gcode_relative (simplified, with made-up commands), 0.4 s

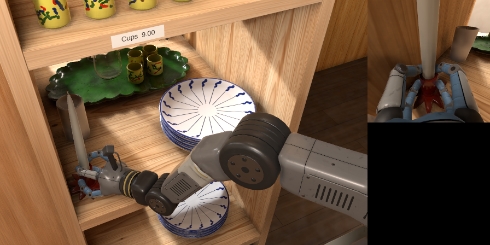R 406 -540 58, 56 -79 -23, -67 -27 -69, 36, tips 0 -20 121, 20 0 121, 0 30 123, -30 0 123. Camera 446 80 745, -31 -66 -68, -91 42 0

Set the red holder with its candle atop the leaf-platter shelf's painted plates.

G91 G1 X-2.2 Y-0.8 Z17.0 A0.1 B0.1 C0.0 S21.0
